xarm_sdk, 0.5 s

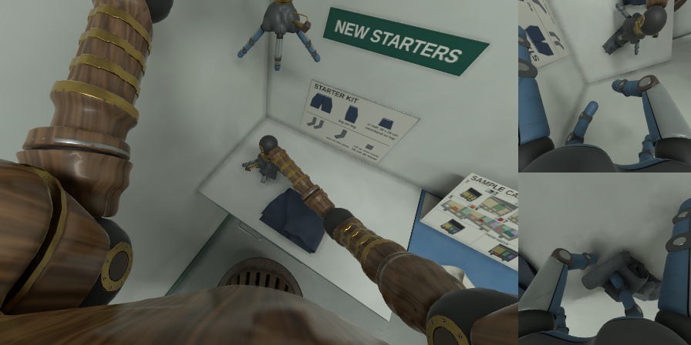R 659 63 823, 8 -1 -100, 98 -18 8, 40, tips 0 -30 179, 143 0 160, 0 29 178, -145 0 158. L 859 72 1339, 0 0 -100, -100 -7 0, 46, tips 0 32 179, 146 0 157, 0 -33 179, -146 0 158. Base. Head 10 58. Camera 106 13 1735, 52 9 -85, 18 -98 0
right.set_servo_cartesian([658.5, 63.4, 823.2, 175.3, -0.3, 79.6])
right.set_gripper_position(175)
right.move_thumb(0.0, -30.4, 178.6)
right.move_index(143.4, 0.0, 160.0)
right.move_middle(-0.2, 29.5, 178.3)
right.move_ring(-145.5, 0.0, 157.7)
left.set_servo_cartesian([858.9, 72.3, 1338.9, 179.9, -0.1, -86.1])
left.set_gripper_position(198)
left.move_thumb(0.0, 32.4, 178.9)
left.move_index(146.1, 0.0, 157.5)
left.move_middle(-0.4, -32.8, 179.1)
left.move_ring(-146.0, 0.0, 157.6)
base.move(0.0, 0.0, 0.0)
head.move(10.1, 58.1)

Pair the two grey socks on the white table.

right.set_servo_cartesian([660.9, 62.1, 822.4, 175.8, -0.1, 79.6])
right.set_gripper_position(134)
right.move_thumb(0.0, -24.9, 178.6)
right.move_index(146.4, 0.0, 157.1)
right.move_middle(0.0, 24.5, 178.7)
right.move_ring(-145.8, 0.0, 157.4)
left.set_servo_cartesian([859.1, 72.5, 1338.9, 179.9, -0.1, -86.1])
left.set_gripper_position(199)
left.move_thumb(0.0, 32.5, 179.2)
left.move_index(145.6, 0.0, 158.0)
left.move_middle(-0.4, -32.9, 178.7)
left.move_ring(-146.4, 0.0, 157.5)
base.move(-0.1, 0.1, 0.0)
head.move(9.9, 58.1)
